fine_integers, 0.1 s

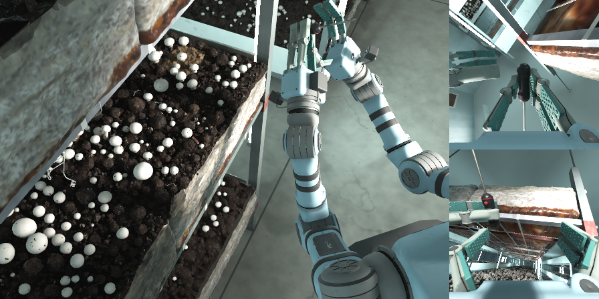R 585 30 1449, 32 58 75, 76 -62 16, 120. L 528 83 1483, 83 -36 42, 2 78 63, 20. Camera -166 501 2116, 58 -20 -79, -33 -94 0
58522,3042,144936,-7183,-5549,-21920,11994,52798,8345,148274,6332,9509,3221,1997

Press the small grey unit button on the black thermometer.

59169,4140,146361,-7295,-5573,-21910,11999,52755,8350,148307,6339,9505,3217,1226
